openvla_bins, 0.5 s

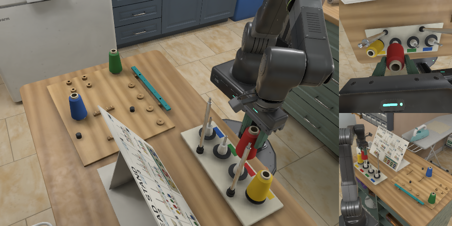R 216 61 736, -5 70 71, -46 -65 61, 45. Base. Camera 764, 4 -70 -72

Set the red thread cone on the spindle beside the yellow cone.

128 137 137 130 130 129 93 128 128 128
